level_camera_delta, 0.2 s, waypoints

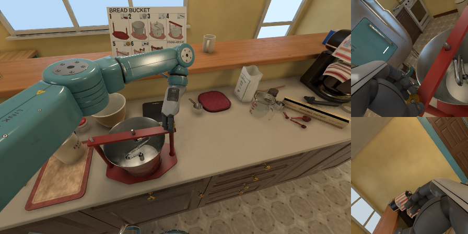R 483 59 355, 8 14 99, 100 0 -8, 40, tips 15 19 124, 21 74 125, 4 74 125. L -17 375 331, 1 100 1, 17 -1 98, 18, tips 21 -31 123, 23 -65 124, 5 -64 124. Base. Head 5 46. Camera 589, 0 72 70, 100 0 0

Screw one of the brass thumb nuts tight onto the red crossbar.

R500500500500500500500t500501500i500500500m500500500 L502499500500547501483t493469485i499517494m501516492
